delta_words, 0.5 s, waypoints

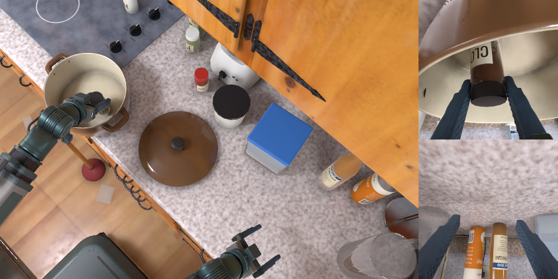R 182 1109 89, 61 71 36, -52 0 86, 80. L -301 1123 509, 21 76 61, -94 -1 33, 45. Camera 1209, 3 95 32, 100 -3 0

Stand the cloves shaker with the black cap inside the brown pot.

R down 3 away 1 tipaway 0 L down 1 close 10
